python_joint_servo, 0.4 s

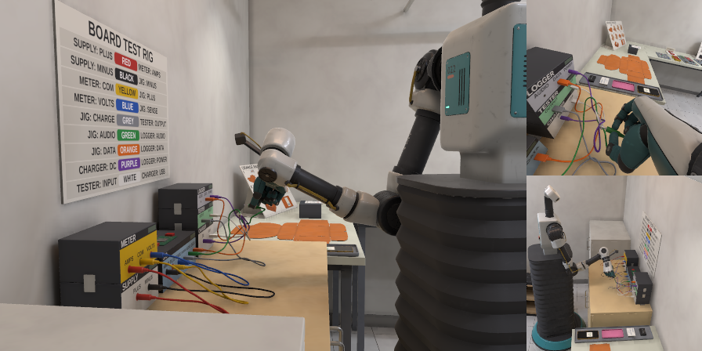R joints 14 1 104 -44 -105 104, 431 -368 1013, 40 -17 -90, -38 -92 0, 0, tips 17 36 106, 19 55 108, 7 45 63, -10 43 56, -22 42 51. Torso joints 449. Base. Camera 501 801 1198, -8 -99 -8, -100 8 -1
arm.servo_j([0.242, 0.024, 1.818, -0.773, -1.831, 1.813])
arm.gripper.move(0.000)
arm.move_thumb(0.017, 0.036, 0.106)
arm.move_index(0.019, 0.055, 0.108)
arm.move_middle(0.007, 0.045, 0.063)
arm.move_ring(-0.010, 0.043, 0.056)
arm.move_little(-0.022, 0.042, 0.051)
torso.move(0.449)
base.move(0.000, 0.000, 0.000)

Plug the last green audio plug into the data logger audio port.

arm.servo_j([0.438, 0.151, 1.568, -0.617, -1.783, 1.800])
arm.move_thumb(0.018, 0.041, 0.104)
arm.move_index(0.020, 0.049, 0.105)
arm.move_middle(0.007, 0.045, 0.064)
arm.move_ring(-0.011, 0.043, 0.056)
arm.move_little(-0.021, 0.042, 0.051)
